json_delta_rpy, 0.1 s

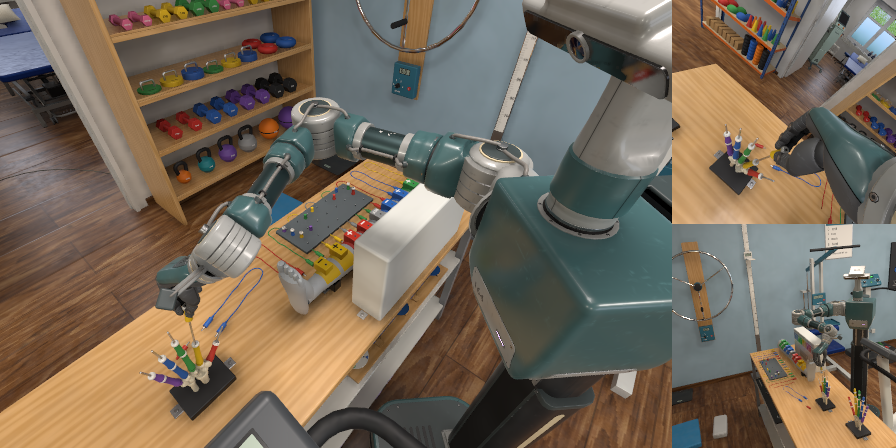R 599 -103 1035, 13 9 -99, 86 -50 7, 4, tips 15 38 124, 21 55 125, 4 58 126, -13 50 122, -27 53 109. Base. Camera 340 265 1577, -4 -73 -68, -100 6 -1

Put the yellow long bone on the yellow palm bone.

{"arm": {"position": {"x": 0.3, "y": -0.3, "z": -3.5}, "grip": 0.00}}
